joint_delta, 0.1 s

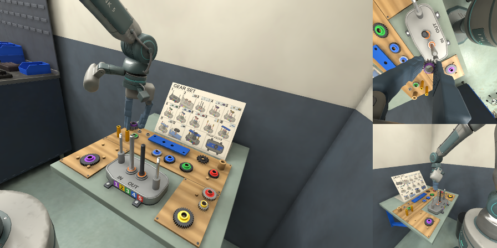R joints 31 11 118 4 56 -57, 396 -200 208, -3 9 -100, -40 91 9, 26. Torso joints 198. Base. Camera -104 -390 503, 89 0 -45, 8 -98 16

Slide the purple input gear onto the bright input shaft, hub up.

R519480531498489541489
